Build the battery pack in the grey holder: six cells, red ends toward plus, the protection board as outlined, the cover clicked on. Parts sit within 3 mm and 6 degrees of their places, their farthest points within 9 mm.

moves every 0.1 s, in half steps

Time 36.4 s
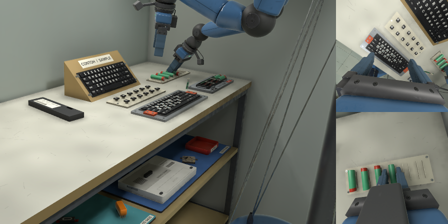C519 R512607700451583528549500587026e601526643 L497564584490599508493491599094e567528538

hold
R500500500500500500487
hold
hold
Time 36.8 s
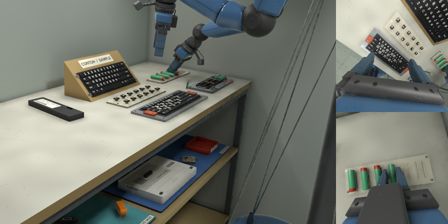C519 R512607700451583528549500587022e601525643 L497564584490599508493491599094e567528538

hold
hold
hold
R502498499500500500494
R501492497499496498500
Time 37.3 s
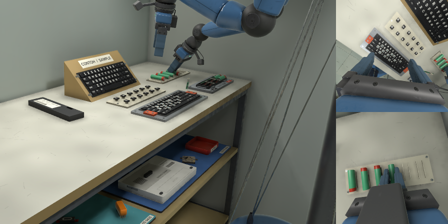C519 R512607700451583527548500588017e601526643 L497564584490599508493491599094e567528538

R501486497499490498500
R503478492500480500500
R509472484502472499500
R516470475501468497500
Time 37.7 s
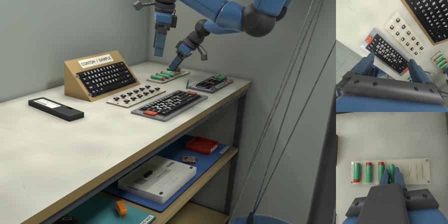C519 R513602697448583519533499594017e604527642 L497564584490599508493491599094e567528538

R521472466499464498500
R526476460499464498500
R527480460501464497500
R529484457501464497500
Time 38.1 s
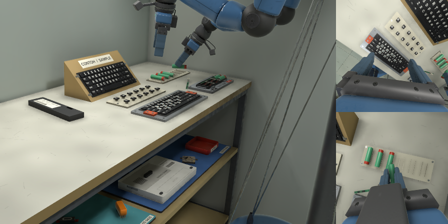C519 R519597689446584505506498600017e611529638 L497564584490599508493491599094e567528538

R532486454501462497500
R535488450501462497500
R535490450501464497500
R537492450499464496500
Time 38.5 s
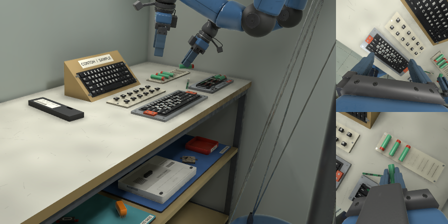C519 R526595678449585491478497598017e617530634 L497564584490599508493491599094e567528538

R537494450499464496500
R537498450501464497500
R537500450501464497500
R535500452499464498500
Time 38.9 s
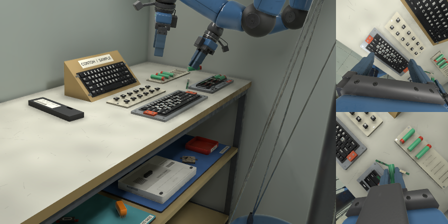C519 R534594667455586478452498588017e621531630 L497564584490599508493491599094e567528538

R534502453499462498500
R532506456500462496500
R531508458500464496500
R529510463501464497500
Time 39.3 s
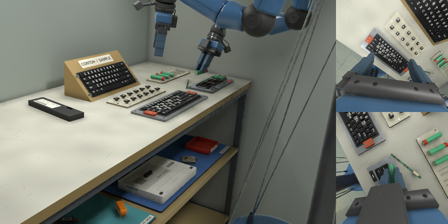C519 R542596657465587467430499571017e624531628 L497564584490599508493491599094e567528538

R525512469501464497500
R519514476499466498500
R513514484499470498500
R507514491501478497500
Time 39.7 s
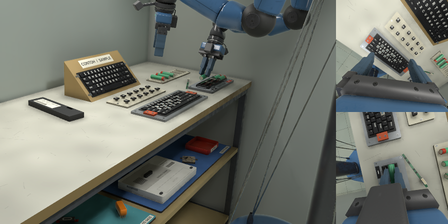C519 R545599653475588460414500552017e622531629 L497564584490599508493491599094e567528538

R505514496501488497500
R502516499
R500516500500498500500
hold
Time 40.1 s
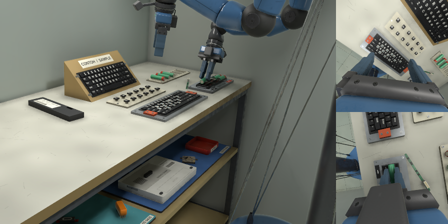C519 R545602652477588459412500548017e621531630 L497564584490599508493491599094e567528538

hold
hold
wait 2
R501506502
R501510502498502501500
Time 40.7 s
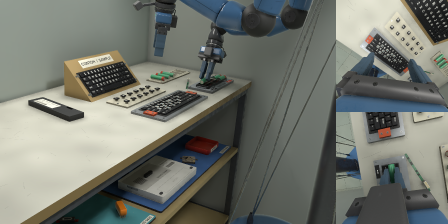C519 R545603653477588459412500548017e621531630 L497564584490599508493491599094e567528538

R500510500495502504500
R499508498493500505500
R499504498489500506500
R500502500486500508510
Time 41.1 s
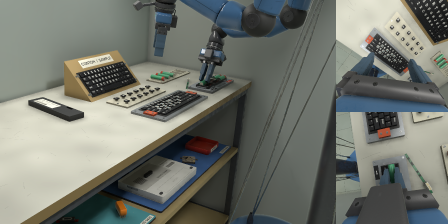C519 R545605652474585454413500549017e620531631 L497564584490599508493491599094e567528538

R501500502489500506509
hold
hold
R500498500
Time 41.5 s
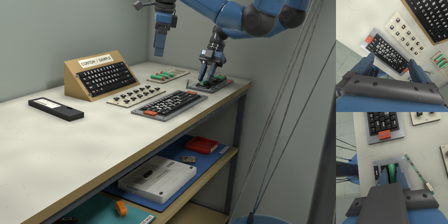C519 R545605653472582450413500549026e619531632 L497564584490599508493491599094e567528538

R500486500
R500474500
R493476503
R486484508
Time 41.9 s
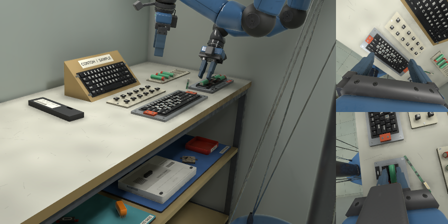C519 R545601653472582450413500549026e619531632 L497564584490599508493491599094e567528538

R481494512
R480504510
R488514507
R494520502
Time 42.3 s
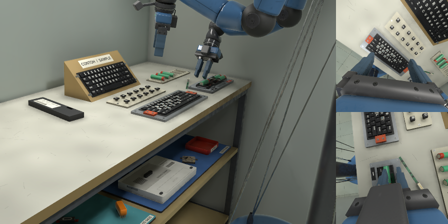C519 R541601655472582450413500549026e616530635 L497564584490599508493491599094e567528538

R500524500
R502526499
R504524499502500499500
hold
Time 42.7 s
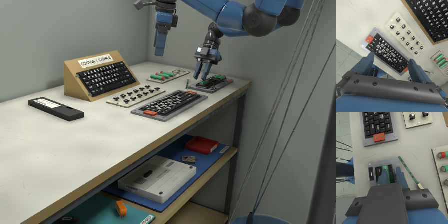C519 R541603655472582450413500549026e614530636 L497564583490599508493491599094e567528538

hold
hold
R502518499502506499500
R498510501503512501500
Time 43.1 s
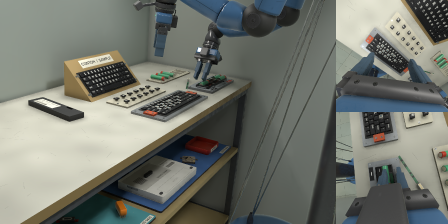C519 R541603655472582450414501550026e614530636 L497564584490599508493491599094e567528538

R493502505503522501500
R485492512503530501500
R476482520503536503500
R471478526503540501500
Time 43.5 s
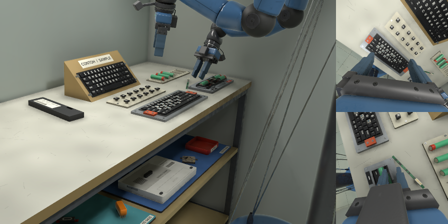C519 R538602658462582457426500567026e618531633 L497564584490599508493491599094e567528538

R468480529501540502500
R465484532501538502500
R463488538500540500500
R462490540500540500500
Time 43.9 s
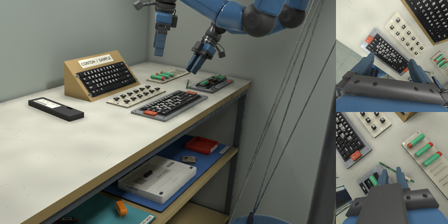C519 R530598665451582471449500586026e618531632 L497564584490599508493491599094e567528538

R460490541501538502500
R460492541501538502500
R460494541500540500500
R461496538500540500500
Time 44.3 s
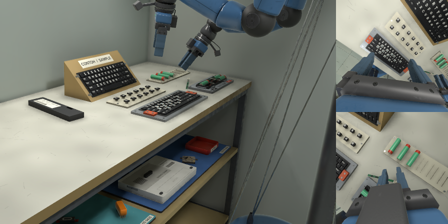C519 R521596674444582487477500597026e615530634 L497564584490599508493491599094e567528538

R463498538501538502500
R464500539501538502500
R465502537500540500500
R469502535500540500500
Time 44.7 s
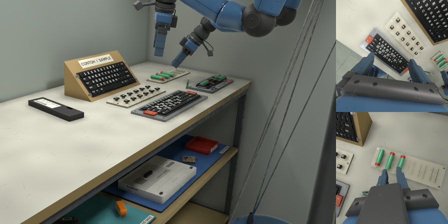C519 R513597683443582504506500600026e611529636 L497564584490599508493491599094e567528538

R472504532500538500500
R475506529500538500500
R481506522500538500500
R487508518500536500500
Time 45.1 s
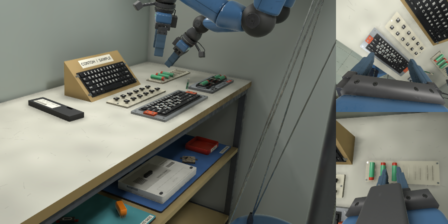C519 R507598689446582520535500594026e605528638 L497564584490599508493491599094e567528538

R495510508501526502500
R499510503501516502500
R500514500500508500500
R501516502
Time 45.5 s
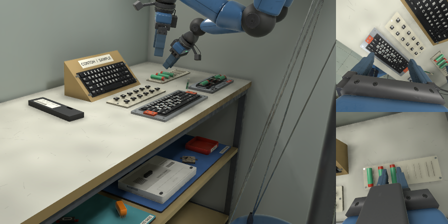C519 R506600690449581528547500588026e603527638 L497564584490599508493491599094e567528538

hold
hold
hold
hold
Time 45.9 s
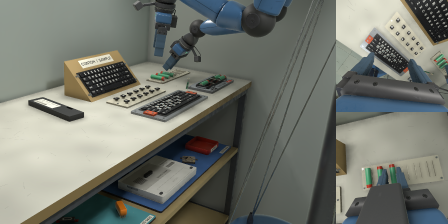C519 R507602691449581528548500588026e603527638 L497564584490599508493491599094e567528538

R496510501
R495522504500502500500
R495526504
R496524501
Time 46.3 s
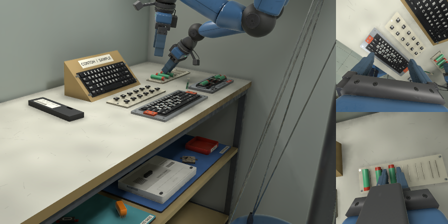C519 R505606691449581528548500588026e600526640 L497564584490599508493491599094e567528538

hold
R502504499
hold
R502498499500500500487
